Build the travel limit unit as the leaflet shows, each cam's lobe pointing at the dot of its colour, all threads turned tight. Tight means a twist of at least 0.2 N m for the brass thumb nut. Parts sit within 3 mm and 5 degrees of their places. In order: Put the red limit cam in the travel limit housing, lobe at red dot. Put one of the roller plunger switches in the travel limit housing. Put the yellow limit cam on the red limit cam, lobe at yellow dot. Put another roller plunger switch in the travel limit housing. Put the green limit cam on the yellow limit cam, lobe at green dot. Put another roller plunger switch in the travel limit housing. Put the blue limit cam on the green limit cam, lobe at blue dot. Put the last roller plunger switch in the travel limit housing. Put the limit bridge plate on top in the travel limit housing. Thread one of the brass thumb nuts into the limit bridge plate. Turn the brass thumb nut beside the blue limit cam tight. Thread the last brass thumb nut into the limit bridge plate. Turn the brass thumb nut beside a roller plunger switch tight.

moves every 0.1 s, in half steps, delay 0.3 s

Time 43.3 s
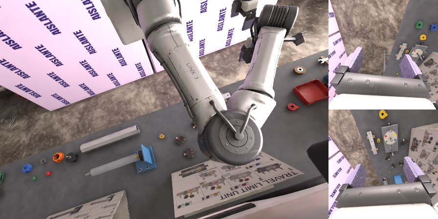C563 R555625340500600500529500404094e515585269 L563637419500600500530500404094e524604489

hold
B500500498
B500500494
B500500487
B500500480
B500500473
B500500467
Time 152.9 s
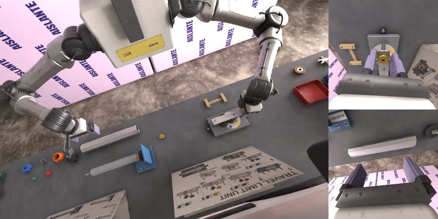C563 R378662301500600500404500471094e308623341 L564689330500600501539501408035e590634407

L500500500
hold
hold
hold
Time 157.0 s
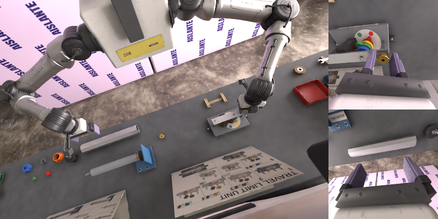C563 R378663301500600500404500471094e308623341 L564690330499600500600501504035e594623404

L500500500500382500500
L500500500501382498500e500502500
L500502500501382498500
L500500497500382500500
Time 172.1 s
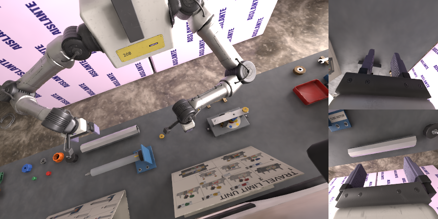C563 R378663301500600500404500471094e308623341 L487695315500600500449500586043e552662361

L404532482499424502500e399540491
L419526486499438502500
L442520489500454500500
L469512493500472500500
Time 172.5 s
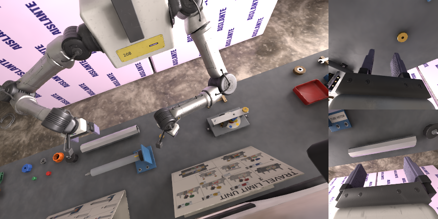C563 R378663301500600500404500471094e308623341 L464703310500600500408500539043e532670356

L487506497499486502500
L496502499
hold
hold
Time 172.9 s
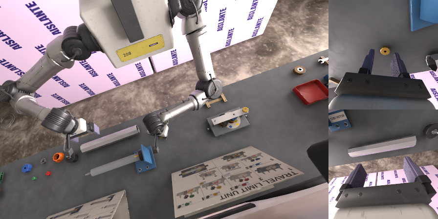C563 R378663301500600500404500471094e308623341 L458705309500600500402500522043e523673356

hold
hold
Le509490489
Le523472472
Le531458461
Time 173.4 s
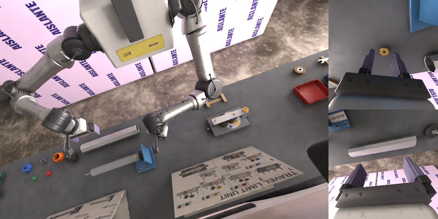C563 R378663301500600500404500471094e308623341 L457705309500600500402500522043e523673356

Le531452458
Le527450457
Le524448458
hold
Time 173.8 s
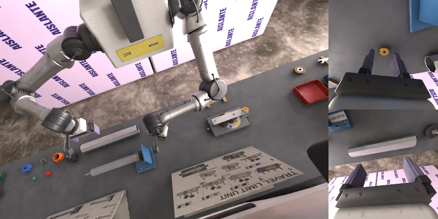C563 R379662301500600500404500471094e308623341 L457705309500600499402500522043e528665349

Le506484487
hold
hold
hold
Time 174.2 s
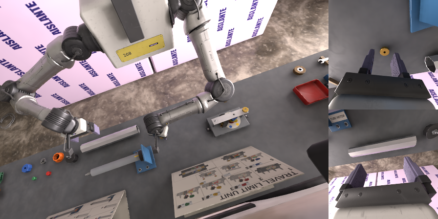C563 R378663301500600500404500471094e308623341 L457705309500600500402500522043e531658343

L499510502500504500500
L496522505500508500500
L495534506500508500500
L495538506500506500460
